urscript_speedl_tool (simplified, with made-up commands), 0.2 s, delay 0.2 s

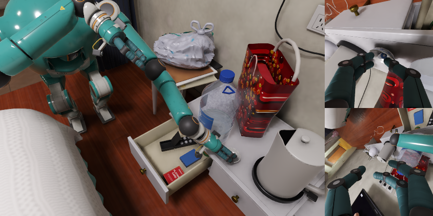R -64 328 492, 70 55 -45, 9 57 82, 34, tips 0 -39 145, 12 29 147, -12 -6 136. L 257 717 422, 74 67 -9, -23 37 90, 21, tips 0 20 145, 12 -18 146, -12 -19 146. Camera 1086, -1 72 69, 100 2 0

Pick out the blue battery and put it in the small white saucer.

right: speedl(in_tool([0.000, 0.000, 0.000, 0.00, 0.00, 0.00]), a=5)
right: rq_move(187)
right: set_thumb([0.000, 0.000, 0.000])
right: set_index([0.000, 0.000, 0.000])
right: set_middle([0.000, 0.000, 0.000])
left: speedl(in_tool([-0.032, -0.037, -0.060, 0.00, 0.00, 0.00]), a=5)
left: rq_move(211)
left: set_thumb([0.000, 0.000, 0.000])
left: set_index([0.000, 0.000, 0.000])
left: set_middle([0.000, 0.000, 0.000])
